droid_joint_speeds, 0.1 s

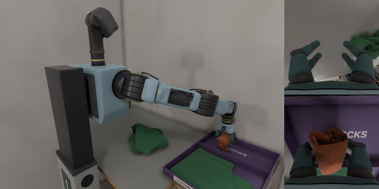R joints 69 45 -86 51 -95 68 -82, 576 -411 41, 6 0 -100, -4 -100 0, 23, tips 18 -20 131, 19 19 131, -19 19 131, -19 -19 131. L joints 36 77 -47 118 88 -77 128, 397 277 136, 1 -26 -97, 3 -96 26, 56, tips 18 36 131, 19 -36 131, -19 -36 131, -19 36 131. Torso joints 744. Base. Camera -324 -684 574, 66 70 -27, 72 -69 -3

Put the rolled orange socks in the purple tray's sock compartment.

[-0.01, 0.00, 0.00, 0.01, 0.00, -0.01, 0.00, 0.80, 0.000, 0.000, 0.000, 0.000, 0.000, 0.000, 0.000, 0.000, 0.000, 0.000, 0.000, 0.000, 0.00, 0.00, 0.00, 0.01, 0.00, 0.00, 0.00, 0.50, 0.000, 0.000, 0.000, 0.000, 0.000, 0.000, 0.000, 0.000, 0.000, 0.000, 0.000, 0.000, 0.000, 0.000, 0.000, 0.00]
